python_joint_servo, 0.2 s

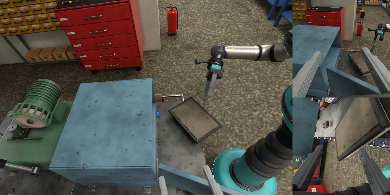R joints -30 39 27 121 -70 73 7, 276 -189 92, 33 87 -38, 5 -41 -91, 70. L joints 44 52 -5 87 -55 89 -47, 432 207 336, 18 -96 -23, -98 -20 8, 80. Torso joints 271. Camera 459 290 702, 12 -62 -77, -99 -3 -13
right.servo_j([-0.528, 0.681, 0.466, 2.110, -1.228, 1.281, 0.119])
right.gripper.move(0.070)
left.servo_j([0.760, 0.904, -0.096, 1.513, -0.961, 1.555, -0.817])
left.gripper.move(0.080)
torso.move(0.271)

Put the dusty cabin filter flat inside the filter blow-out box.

right.servo_j([-0.481, 0.617, 0.402, 1.917, -1.131, 1.346, -0.032])
